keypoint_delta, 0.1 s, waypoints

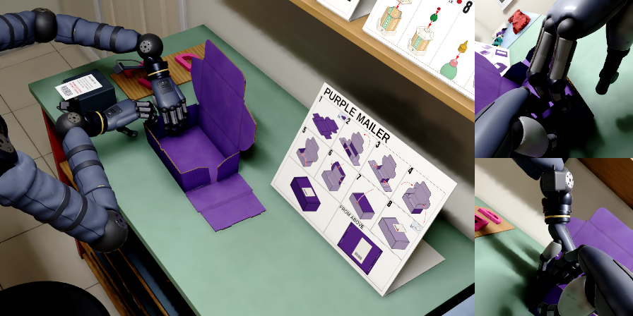R -265 1113 1385, 46 81 36, 65 -58 49, 47, tips 15 17 125, 21 76 125, 4 81 124, -12 77 122, -27 79 109. L -201 1149 1420, 3 100 -5, -46 5 89, 5, tips 14 -38 123, 20 -58 125, 4 -59 125, -12 -58 121, -28 -59 109. Base. Camera 1182, 0 67 75, 100 1 0

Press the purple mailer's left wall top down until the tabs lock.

R505518502500501497498508491t500498500i500499500m500496501r500500500l500500500 L501505500501499497496500505t501491497i500510496m500502499r500502499l501501500 B500500500
